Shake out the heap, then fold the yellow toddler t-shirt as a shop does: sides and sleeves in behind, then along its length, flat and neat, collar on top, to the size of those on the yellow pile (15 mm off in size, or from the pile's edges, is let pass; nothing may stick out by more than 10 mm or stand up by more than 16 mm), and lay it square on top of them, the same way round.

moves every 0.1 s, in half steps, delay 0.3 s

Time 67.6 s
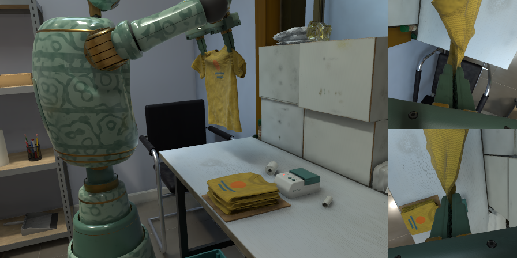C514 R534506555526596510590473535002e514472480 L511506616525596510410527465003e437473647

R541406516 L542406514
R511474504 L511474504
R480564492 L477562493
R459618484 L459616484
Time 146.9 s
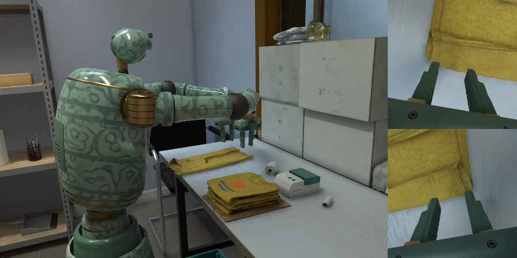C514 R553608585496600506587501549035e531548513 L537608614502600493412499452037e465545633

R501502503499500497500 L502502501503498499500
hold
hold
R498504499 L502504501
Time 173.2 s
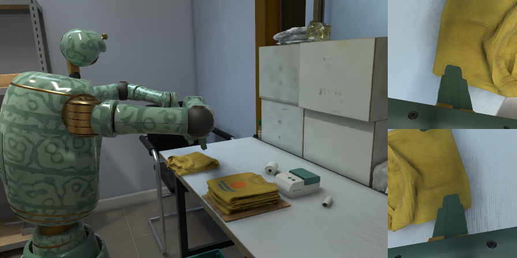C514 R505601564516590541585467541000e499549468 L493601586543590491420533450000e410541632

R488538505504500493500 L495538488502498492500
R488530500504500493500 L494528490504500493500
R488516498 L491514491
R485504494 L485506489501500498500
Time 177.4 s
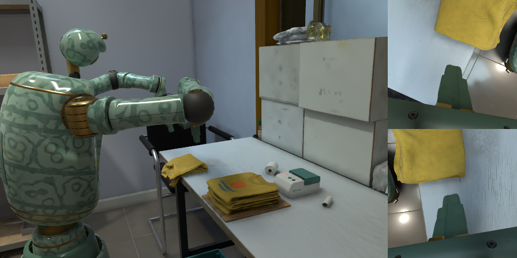C514 R498586541507597524587482546000e499536456 L471585592524597494415518451000e399528638

R502508505497502501500 L511508497501502503500
R506520515495504504500 L524520495501504507500
R511536525492506507500 L540536490501506510500
R515548531489508508500 L553548486500510512500
R515556534486510508500 L559556485501512514500
R515558534486512508500 L556558486502512517500
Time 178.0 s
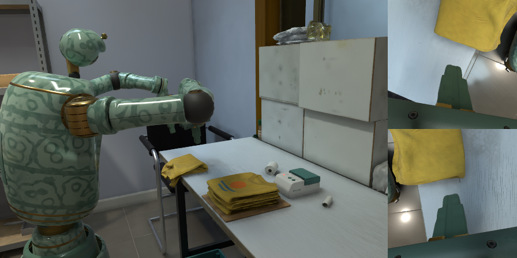C514 R499588543506597522588484545000e499537458 L473587591521598494414516452000e402529636

R512554527488510509500 L546554487502512517500
R505548519489510508500 L531548490501510514500
R501540510493506505500 L517540491501506507500
R499534506 L506534494
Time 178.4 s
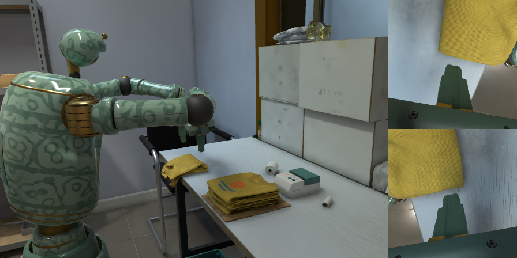C514 R502600550501599512592494540000e499542471 L485599588509599493409506459000e416536626

R498532503 L500532496
R499532502 L499530497
R499528502 L499528497
R497522501 L501524498
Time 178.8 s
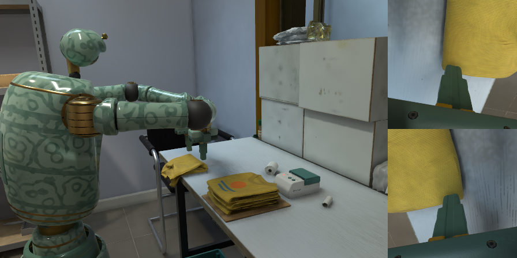C514 R503609553497600506593501536000e498546477 L489608586502600493407499464000e423542620

R497516501 L499518497
R499510502 L498510499
L498504499
R498500499
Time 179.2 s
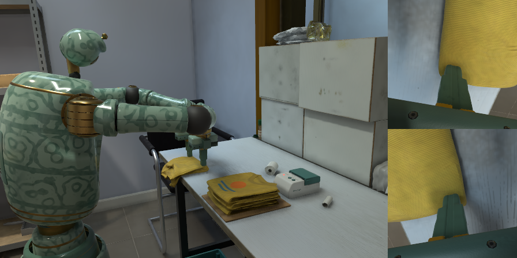C514 R503616553497600506593501536000e498550478 L490615586502600493407500464000e423546619

R498500499
hold
hold
R498502499 L500502500
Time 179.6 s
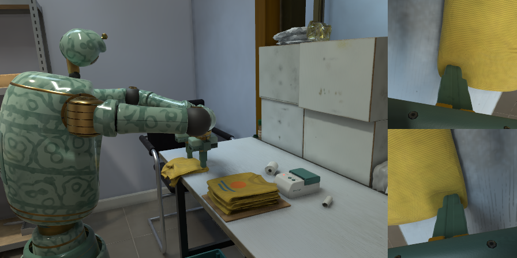C514 R503617554497600506593500536000e498551478 L490616586502600493407500464000e423547619

R498506499 L500504500
R500508500 L498506499
R500508500 L498506499
R500508500 L498506499
R500508500
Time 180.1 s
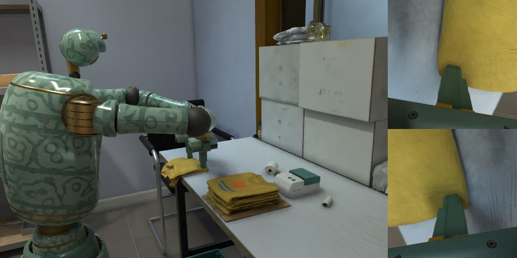C514 R503618553497600506593501536000e497552478 L490617586502600493407500464000e423547619

L500504500
R497504501 L500506500
R498506499
L498506499
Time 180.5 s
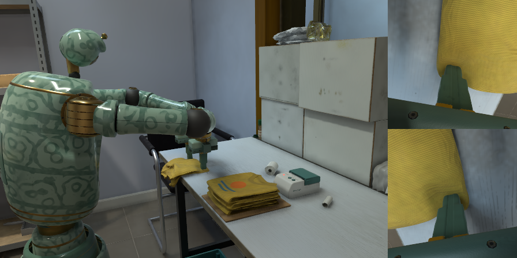C514 R503619554497600506593500536000e497553479 L490617586503600493407500464000e423548619

R500506500
L500508500
R498508499
hold
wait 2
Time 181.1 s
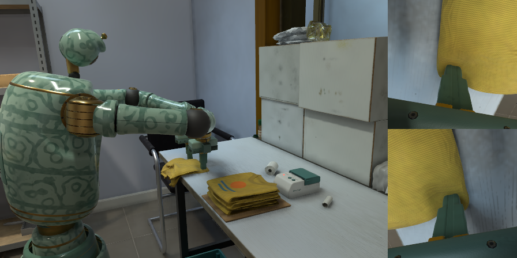C514 R503619554497600506593500536000e497553479 L490618585503600493407500464000e423548618

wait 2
R499494497501500498500 L497494501503500499500
R500478496502500497500 L495480504502500497500
R500456491501500494500 L494460506503500495500
R500438488502502492500 L493444508504500493500
R498440487503502490500 L491442509505500491500
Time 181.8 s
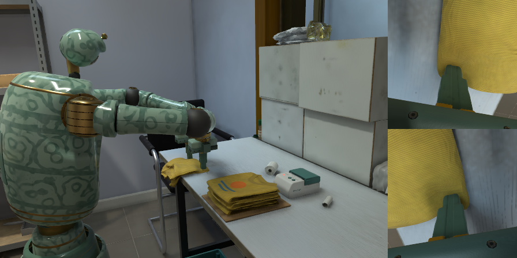C514 R503618553498600507593499536000e497553478 L489617586503600494407501464000e423547619

R496448486504500489510 L490448510503500490510
R494460485509500484509 L487460511505500482509
R490468481513500477506 L483470509506500473506
R481474476517502470500 L474474506507500467500
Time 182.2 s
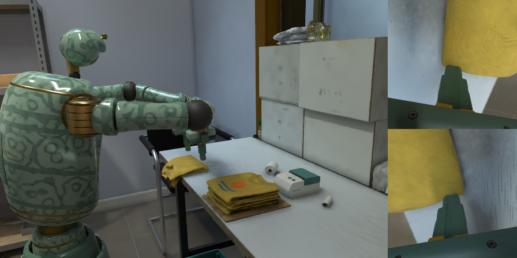C514 R503607551505599509593492535002e499546474 L488606587509600497407507464000e420541623

R476474473518502469508 L466474504508498465508
R471478470517500470500 L460476503508498465500
R469478469517500470508 L460478503508500465508
R470482472515502474500 L461480501508500470500
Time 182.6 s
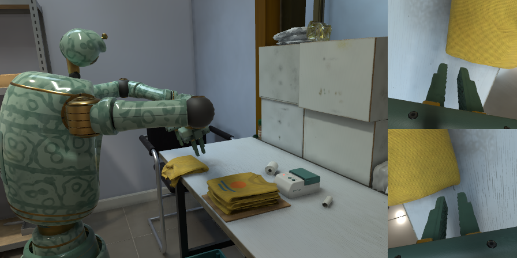C514 R500600547523595519590471533024e500542466 L483600589529596502411528465024e411537631

R473484474513502477508 L464484498505500475508e461500521
R479490479509500484500 L473488499504500481500
R486494488506500490500 L482492499502500488500
R492496493
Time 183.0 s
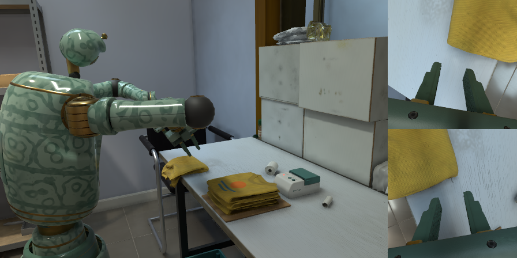C514 R494596541543585530582449527040e499540458 L475595590551586507420550466040e399537639

hold
hold
L498498499
B499501499
